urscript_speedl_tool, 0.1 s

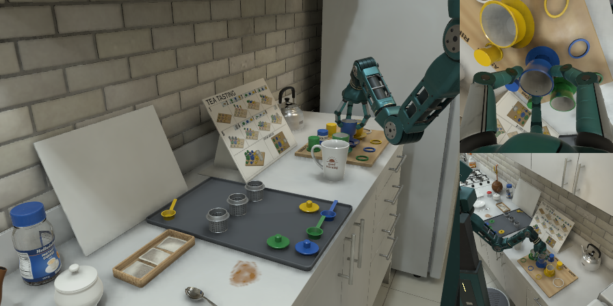R 427 430 1478, -10 98 16, -17 14 -97, 54, tips 0 -34 152, 31 18 152, -31 18 152. Base. Camera 539, -2 34 94, 100 5 0

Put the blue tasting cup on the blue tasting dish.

speedl(in_tool([0.004, 0.003, 0.024, 0.00, 0.00, 0.00]), a=5)
rq_move(188)
set_thumb([0.000, 0.000, 0.000])
set_index([0.000, 0.000, 0.000])
set_middle([0.000, 0.000, 0.000])
set_base([0.000, 0.000, 0.00])
